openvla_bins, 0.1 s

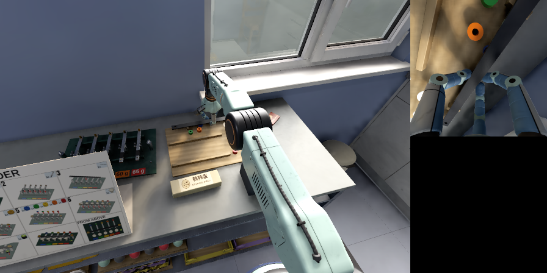R 26 -85 982, -2 59 81, -24 -79 57, 19, tips 0 -23 146, 11 10 143, -11 10 143. Base. Head -15 48. Camera 704, 0 -67 -74

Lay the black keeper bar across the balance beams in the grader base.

128 124 123 128 128 128 8 128 128 128 128 128 128 128 128 128 128 128 128 128 128
